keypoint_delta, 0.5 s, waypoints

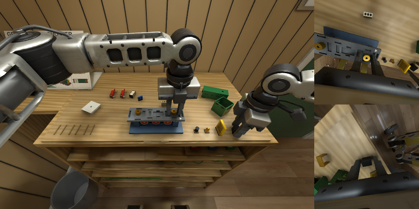R 290 362 237, 0 100 0, -35 0 -94, 40. L 58 299 268, 0 100 0, 100 0 4, 26. Base. Head 0 45. Camera 393, 0 71 71, 100 0 0

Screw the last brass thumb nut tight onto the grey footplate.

R500500500 L500500499478500538522501463 B500500500
